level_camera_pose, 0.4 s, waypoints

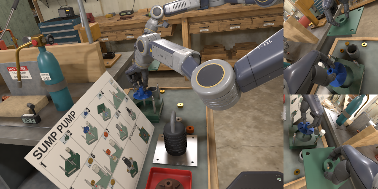R -36 364 989, 0 100 0, -85 0 -53, 34, tips 15 21 124, 24 71 125, 5 70 125, -10 43 56, -22 41 51. L -59 398 774, 0 100 0, 59 0 -81, 13, tips 15 -33 124, 24 -59 125, 5 -63 125, -10 -43 56, -22 -42 51. Base. Camera 546, -7 49 87, 99 15 0
R491591497500600500415500447034t500500500i500500500m500500500r500500500l500500500 L485600444500600500559500419013t500500500i500500500m500500500r500500500l500500500 B500500500

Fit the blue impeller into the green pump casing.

R491590497500600500415501447020t505543482i497476492m500479491 L485606444500600500559500419000t500489497i499504499m500507497
